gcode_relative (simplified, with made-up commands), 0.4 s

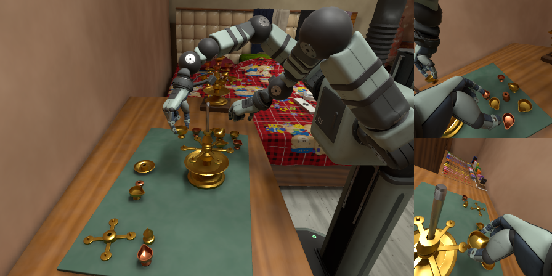R 571 5 184, -19 17 -97, 68 73 0, 21, tips 13 15 105, 12 61 105, 5 38 53, -8 36 47. L 372 -130 158, -2 -50 -87, -100 4 0, 36, tips 13 -6 105, 13 -72 106, 6 -37 62, -8 -34 55. Base. Camera 508 693 547, -2 -87 -50, -100 1 2

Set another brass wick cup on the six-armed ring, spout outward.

T1 G91 G1 X-0.5 Y-0.8 Z-0.2 A0.1 B0.2 C-0.4 S6.4
T2 G91 G1 X-21.4 Y-54.8 Z-54.4 A-0.2 B0.3 C-5.3 S35.6
